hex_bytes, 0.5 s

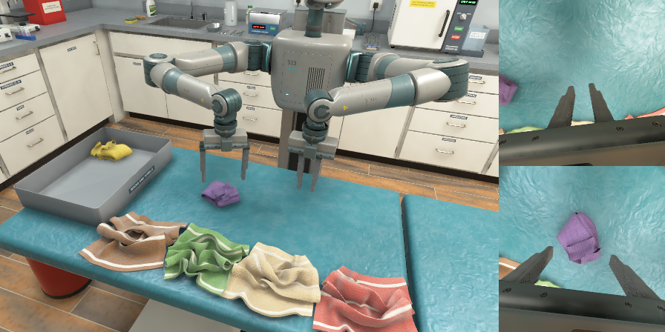R -69 626 863, -5 100 0, 98 5 19, 118. L 187 592 780, 0 100 1, 95 0 -32, 30. Base. Camera 724, 1 56 83, 100 -3 0

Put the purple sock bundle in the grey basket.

8657E18537C37D339A131800800800800800800C3E800800800
